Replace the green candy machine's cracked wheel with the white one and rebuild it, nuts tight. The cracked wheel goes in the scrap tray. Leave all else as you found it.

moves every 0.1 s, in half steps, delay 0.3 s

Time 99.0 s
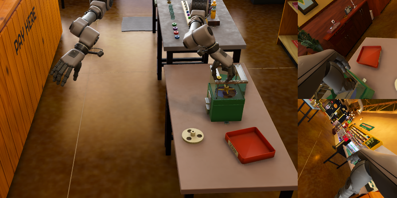C534 R407717600464590476466463413096t515488623i526605624m505606625r484606622l460602603e437669715 L580724613500600500407500536036t516481624i523429625m505429625r489460566l473462559e560677705

L521502519t497496500
L514502526
L504502527t496502500
L494502525t497504500
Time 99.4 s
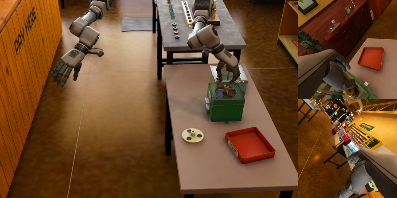C534 R407717600465590476466463413096t515488623i526605624m505606625r484606622l460602603e437669715 L584724613500600500407500536030t518474624i523429625m505429625r489460566l473462559e563677705

L484502522t498505500
L476502512t499507500
L471500502
L473500492t501506501
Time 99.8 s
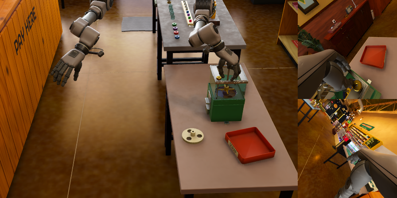C534 R407717600465590476466463413096t515488623i526605624m505606625r484606622l460602603e437669715 L585724619500600500407500536028t514472624i523429625m505429625r489460566l473462559e565679710

L478498482t503504501
L488498474
L499500467t503499500
L516500472t502498500
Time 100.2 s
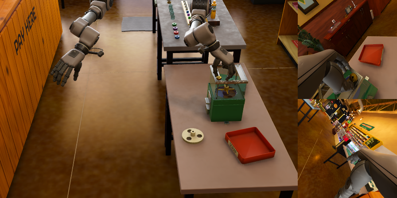C534 R407717600465590476466463413096t515488623i526605624m505606625r484606622l460602603e437669715 L580725619500600500407500536035t512479624i523429625m505429625r489460566l473462559e561679711

L529498482t502496500
L533498499
L532500515t499494499
L519502531
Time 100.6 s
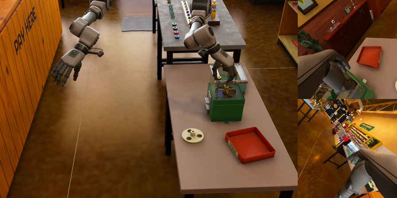C534 R407717600464590476466463413096t515488623i526605624m505606625r484606622l460602603e437669715 L581724613500600500407500536038t517482625i523429625m505429625r489460566l473462559e561677704

L504502539t494498499
L485502532t494502500
L470502522t495505501
L465502505t498508502
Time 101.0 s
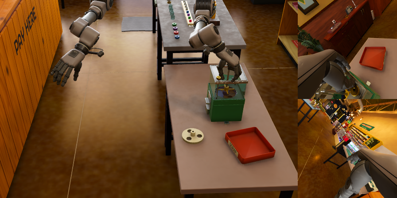C534 R408717600465590476466463413096t515488623i526605624m505606625r484606622l460602603e437669715 L586724616500600500407500536028t518472623i523429625m505429625r489460566l473462559e565678707

L466502487t500509502
L478500470t503507501
L495498465t505502500
L515498470t504499500
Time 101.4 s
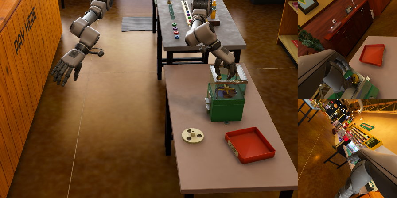C534 R407718601465590476466463413096t515488623i526605624m505606625r484606622l460602603e437669715 L581724620500600500407500536031t510476624i523429625m505429625r489460566l473462559e562679711

L527500482t503497500
L533500499t502495500
L532500517t500494499
L519502531t498494499
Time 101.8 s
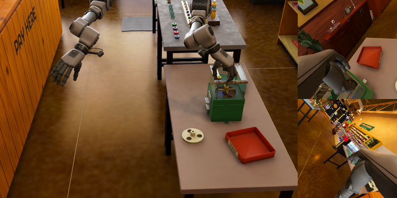C534 R407717600464590476466463413096t515488623i526605624m505606625r484606622l460602603e437669715 L580724613500600500407500536039t515484625i523429625m505429625r489460566l473462559e560677705

L502504539t495498500
L483504532t496501500
L470502522t497504501
L465502505t499507501
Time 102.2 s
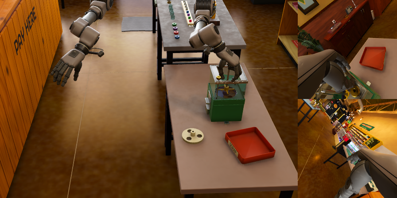C534 R408717600465590476466463413096t515488623i526605624m505606625r484606622l460602603e437669715 L586724616500600500407500536029t518473623i523429625m505429625r489460566l473462559e565678707

L466502487t501507501
L480500471t503504501
L495498465
L514498472t503498500
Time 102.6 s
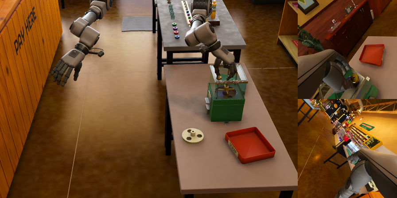C534 R407718601465590476466463413096t515488623i526605624m505606625r484606622l460602603e437669715 L580724620500600500407500536033t511477624i523429625m505429625r489460566l473462559e562679711

L527500484t502496500
L532500501t500496500
L530500517t499496500
L517502531
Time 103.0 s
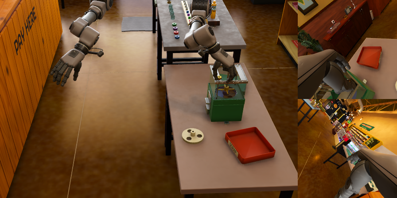C534 R407717600464590476466463413096t515488623i526605624m505606625r484606622l460602603e437669715 L580724613500600500407500536036t516481625i523429625m505429625r489460566l473462559e560677705

L500504536t497501499
L483504530t497503500
L469500519t498506500
L463500502t499507501
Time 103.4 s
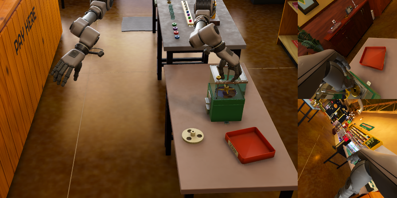C534 R408717600465590476466463413096t515488623i526605624m505606625r484606622l460602603e437669715 L586724617500600500407500536028t517473624i523429625m505429625r489460566l473462559e565678707

L466500485t501506501
L480498471
L499500467t503500500
L516500472t502498500
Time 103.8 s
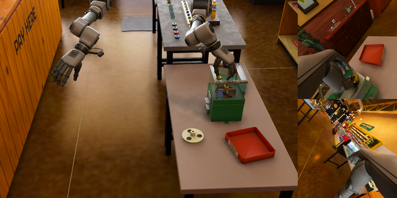C534 R407717601464590476466463413096t515488623i526605624m505606625r484606622l460602603e437669715 L580724620500600500407500536034t512479624i523429625m505429625r489460566l473462559e562679711

L527500482t502497500
L533500499t500495499
L530500517
L517502531t497498499
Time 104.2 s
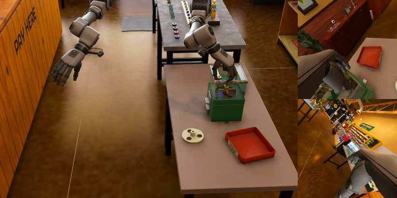C534 R407717600464590476466463413096t515488623i526605624m505606625r484606622l460602603e437669715 L580724613500600500407500536037t516481625i523429625m505429625r489460566l473462559e560677705

L502502537t497501500
L483502530t497503501
L469502519t498505501
L465502503t500506501
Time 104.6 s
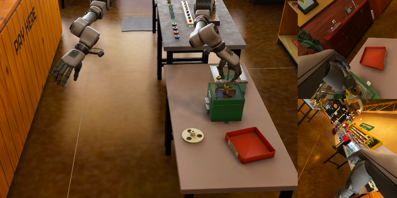C534 R408717600465590476466463413096t515488623i526605624m505606625r484606622l460602603e437669715 L586724617500600500407500536028t516473623i523429625m505429625r489460566l473462559e565678707

L466500487t502506501
L472498484t503503501
L479500495t503500501
L487502504t501498500
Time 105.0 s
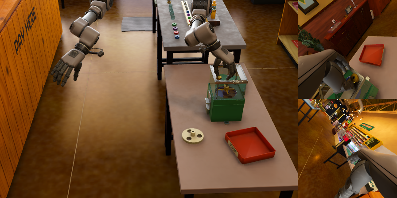C534 R407717601464590476466463413096t515488623i526605624m505606625r484606622l460602603e437669715 L580724620500600500407500536034t512479624i523429625m505429625r489460566l473462559e562679711

hold
Lt500498499
hold
L500500500t500499500
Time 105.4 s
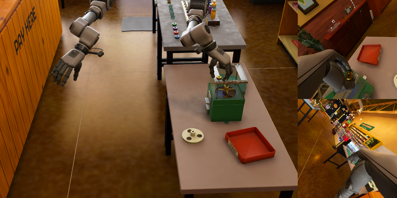C534 R407717600464590476466463413096t515488623i526605624m505606625r484606622l460602603e437669715 L576724619500600500407500536035t515479625i523429625m505429625r489460566l473462559e558678709

hold
Li500501500
L500500500500504500500t500497500i500504500m500504500
L500500500500510500500t500495500i500505500
L500500500500504500500t500495500i500505500m500504500
L500500500500494500500t500496500i500505500m500504500
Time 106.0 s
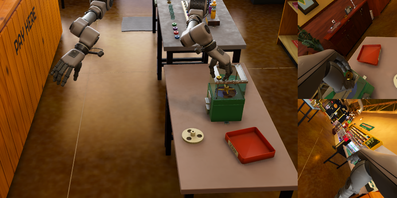C534 R407717600465590476466463413096t515488623i526605624m505606625r484606622l460602603e437669715 L576724618500600500407500537032t515477624i523430625m505429625r489460566l473462559e558678709

L500500500500492500500t500496500i500505500m500504500
L500500500t500496500i500505500m500504500
Lt500501500i500501500m500504500
Lm500504501
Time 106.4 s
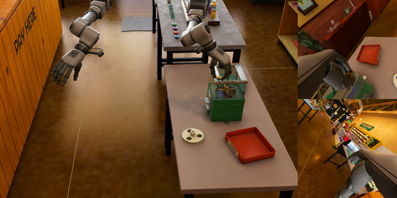C534 R407717600465590476466463413096t515488623i526605624m505606625r484606622l460602603e437669715 L576724618500600500407500537021t515472624i522436625m505435625r489460566l473462559e558678710

Lt500493499i500504499m500501500
L500500500500498500500t501487497i499506498m500502498r500500497l500500498
L500502500500472500500
L500502500500440500500t501488497i499507498m500504498r500500497l500500497
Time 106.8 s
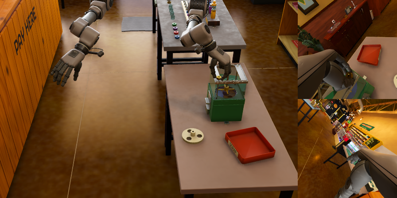C534 R407717600465590476466463413096t515488623i526605624m505606625r484606622l460602603e437669715 L576724618500600500407500536019t515473625i522438626m505439626r489460566l473462559e558678709

L500500498500424500500t501488496r500500497
L502500500500424500500t501486496i499508498m500505498l500500498
L502496500500448500500t502485495i499509497m500506497r500500497l500500498
L500492500502478500500m500507497r500499497l500500498
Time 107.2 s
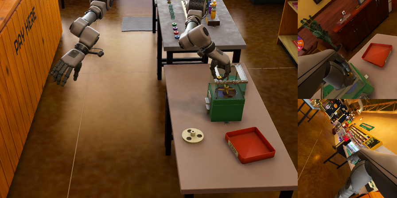C534 R407717600464590476466463413096t515488623i526605624m505606625r484606622l460602603e437669715 L576724618500600500400500507016t515469624i522438625m505438625r489460562l473462556e556677704

L500492502t502487496m500506498l500499498
L500496500t501490497i499507498m500504498r500499498l500499498
Lr500499498l500499498
hold
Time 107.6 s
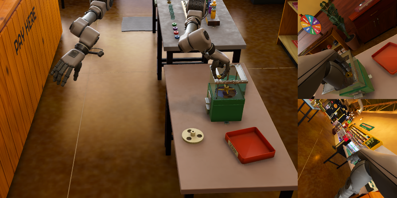C534 R407717600465590476466463413096t515488623i526605624m505606625r484606622l460602603e437669715 L576723618500600500403500476016t515469624i522438625m505438625r488459559l473462554e554672694

Lm500504499r500499499l500499499
hold
hold
L500490500
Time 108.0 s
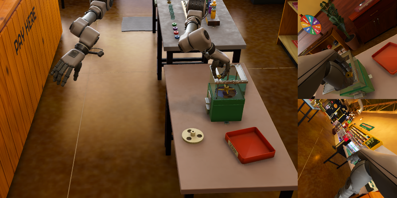C534 R407717600465590476466463413096t515488623i526605624m505606625r484606622l460602603e437669715 L576723618500600500403500476016t515470624i522438625m505438624r488458556l473461552e554672694

L499480496500502500500
L493474481500512500500
L482474461502524502500
L467482438502542502500
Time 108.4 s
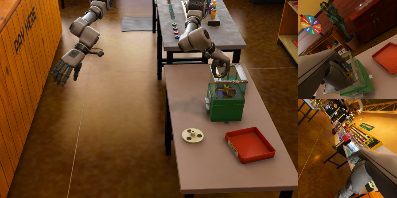C534 R407717600465590476466463413096t515488623i526605624m505606625r484606622l460602603e437669715 L576721618500600500403500476016t515469624i522438626m505438625r488457556l472460551e554672694

L453490424501558504500
L441504426497572504500t501488497l500499499
L435518437493578503500t501487497i499508498m500505498
L431534459491582503500t501485496i499509497m500506497
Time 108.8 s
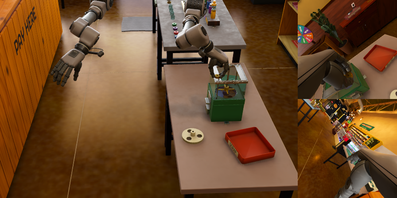C534 R407717600465590476466463413096t515488623i526605624m505606625r484606622l460602603e437669715 L571717608499600502400499500016t515469624i522438626m505438625r488457556l472460551e552670690

L434544480490580500500
L438558507490582500500
L445568530490582498500
L456574550490580498500
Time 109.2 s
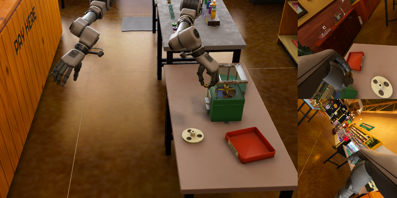C534 R407717600464590476466463413096t515488623i526605624m505606625r484606622l460602603e437669715 L557722596497600500417498556016t515469624i522439626m505438625r488457556l472460550e547669690

L464578563492578499500
L473576569496576499500
L481576570498574500500
L489576571498570500500
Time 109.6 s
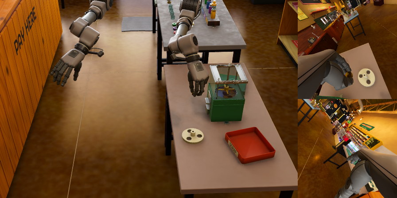C534 R407717600465590476466463413096t515488623i526605624m505606625r484606622l460602603e437669715 L546736603497600496463503593016t515469624i522439625m505438624r488457556l472460550e547676706

L493580574500568498500
L493580570502562498500
L496582564504558501500
L499588559506556503500
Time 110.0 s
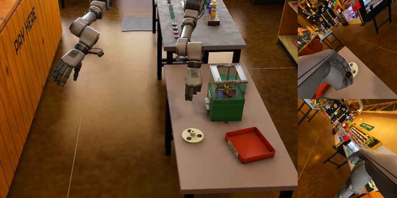C534 R407717600465590476466463413096t515488623i526605624m505606625r484606622l460602603e437669715 L542753618497600496516505599016t515469624i522439625m505438624r488457556l472460550e553680719

L501588549506548503500
L502576529504534503500
L500564514502524500500
L502500500500500500500
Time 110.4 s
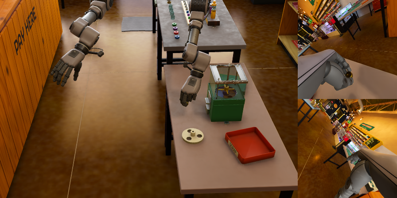C534 R407717600465590476466463413096t515488623i526605624m505606625r484606622l460602603e437669715 L541771631496600500556502583016t515469624i522439625m505438624r488457556l472460550e560680719

hold
L500500500
R502500500
hold
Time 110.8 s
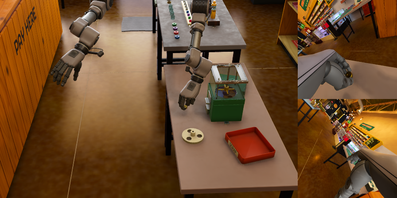C534 R407717600465590476466463413096t515488623i526605624m505606625r484606622l460602603e437669715 L540776633496600501563502577016t515469624i522439625m505438624r488457556l472460550e561679713

Lt501486496m500505498
L497500506500494500500t501489497i499507498m500504499
L490502513502488500500
L483508520502480500500
L483516520502476498500
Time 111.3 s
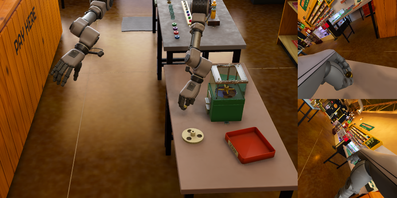C534 R407717600464590476466463413096t515488623i526605624m505606625r484606622l460602603e437669715 L540776633495600501563502578016t515469624i522439625m505438624r488457556l472460550e561679714

L487522516500482498500
L493528509500492500500
L498526502
L500518498
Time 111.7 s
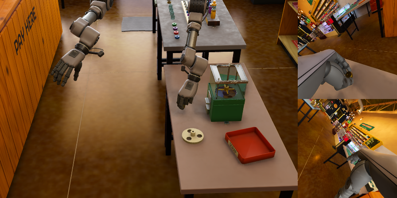C534 R407717600465590476466463413096t515488623i526605624m505606625r484606622l460602603e437669715 L537779637496600502550501586016t515469624i522438626m505438625r488457556l472460550e556680718

L502510500
hold
hold
hold
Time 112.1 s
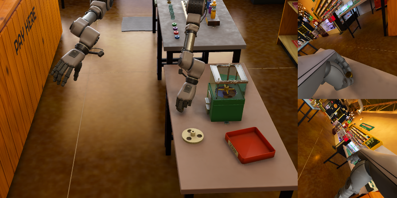C534 R407717600465590476466463413096t515488623i526605624m505606625r484606622l460602603e437669715 L537784637496600502549501587016t515469624i522438626m505438625r488457556l472460550e556679715

Lt501491497i500506498
L498500500t501496499i500503499m500502499
Lt500499500i500499500m500499500
Lt500501500
Li500499500m500499500
Lt500501500m500499500
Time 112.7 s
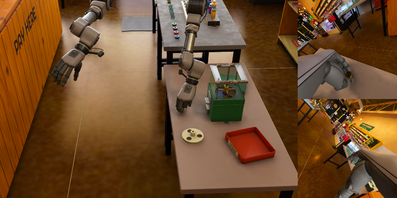C534 R408717600465590476466463413096t515488623i526605624m505606625r484606622l460602603e437669715 L537784637496600502549501587017t515470624i522438626m505438625r488457556l472460550e556679714

Lt500501500i500498500m500498500
Lt500505500i501494500m500494500r500501501l500501501
Lr500501505l500501504
Lt500503500m500497500r500502506l500501504
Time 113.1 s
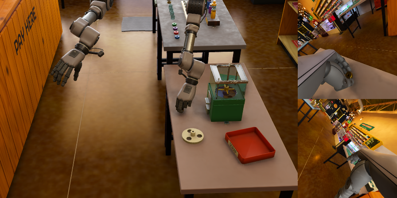C534 R407717600465590476466463413096t515488623i526605624m505606625r484606622l460602603e437669715 L537784637496600502549501587020t515472624i522436626m505436625r488457556l472460550e556679714

L500498500r500502506l500501505
L500486500r500501505l500501504
L500472500m500499500l500501504
L500446500500504500500t500504500i500496500m500496500l500501503
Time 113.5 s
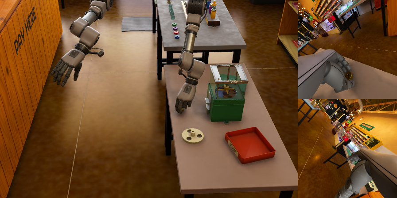C534 R407717600465590476466463413096t515488623i526605624m505606625r484606622l460602603e437669715 L537784637496600502549501587030t515476624i522431626m505431625r488459560l472461554e556679714

L502422500500508500500t500507500i501493500m500493500r500500501
L506406499500512500500m500494500
L510398498500516500500
L518394499500522500500
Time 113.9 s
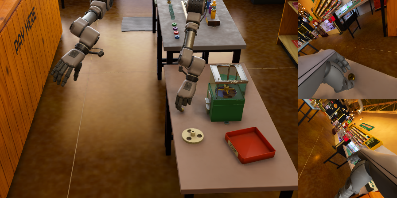C534 R407717600465590476466463413096t515488623i526605624m505606625r484606622l460602603e437669715 L537777637496600502550501587032t515477625i523430626m505429625r489460565l473462559e557680720

L524394500500524500500
L533398499500526498500
L539402498500530498500
L549404495500532500500
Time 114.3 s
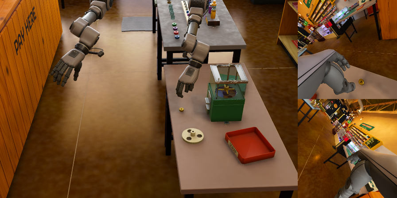C534 R407717600465590476466463413096t515488623i526605624m505606625r484606622l460602603e437669715 L539756637496600502560501580044t515483624i523424626m505423625r489460566l473462559e561681730

L557406495500532500500
L563414496500532500500
L569418497500532500500
L580426496500532500500
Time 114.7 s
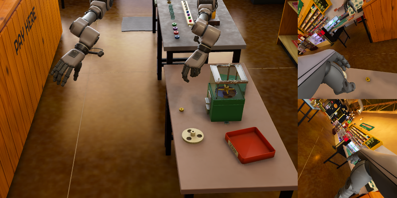C534 R407717600465590476466463413096t515488623i526605624m505606625r484606622l460602603e437669715 L548734637498600501575500566044t515483624i523424626m505423625r489460566l473462559e575681730

L586432495500532500500
L592444496500530500500
L598456495500530500500
L604470496500528502500
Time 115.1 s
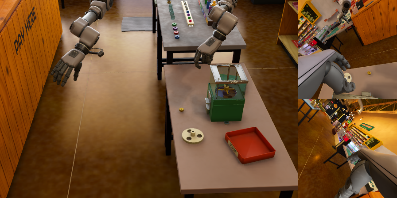C534 R407717600465590476466463413096t515488623i526605624m505606625r484606622l460602603e437669715 L562716636500600501589500546044t515483624i523424626m505423625r489460566l473462559e601672724

L606486496500526502500
L602512496500524500500
L592536496500522500500
L567564496500518500500
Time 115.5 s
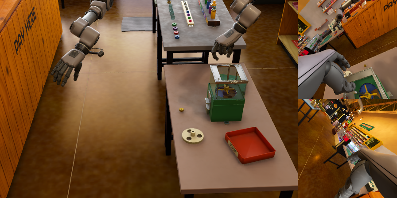C534 R408717600465590476466463413096t515488623i526605624m505606625r484606622l460602603e437669715 L584706636500600500597500525044t515483624i523424626m505423625r489460566l473462559e627652717

L541580498500514500500
L516576500500510498500
L504560501t500497500i500503500m500501500
L500542500t500494500i499506500m500505500
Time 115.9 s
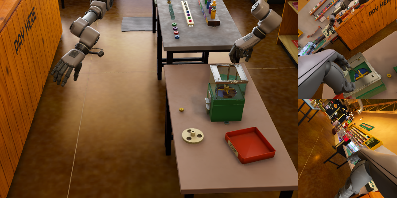C534 R408717600465590476466463413096t515488623i526605624m505606625r484606622l460602603e437669715 L603713634499600500600501509044t515483624i523424626m505423625r489460566l473462559e629648712

R500500500 L498526500t500491500i499509500m500508500
L498512500t500489500i499510500m500510500
Lt500489500m500510500
Lt501497499i500504499m500503500
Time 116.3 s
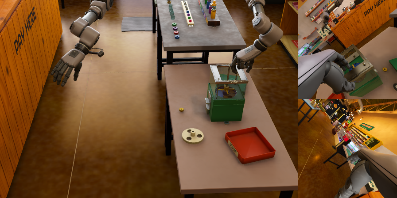C534 R407717600464590476466463413096t515488623i526605624m505606625r484606622l460602603e437669715 L605726635500600500600500504039t515480625i523427626m505425625r489460566l473462559e620656709

Lt502483495i499510497m500506497r500500498l500500498
Lt503470488i499516494m500512493r500500497
Lt504465485i499518493m500514493r500500497l500500497
Lt504467486r500500497
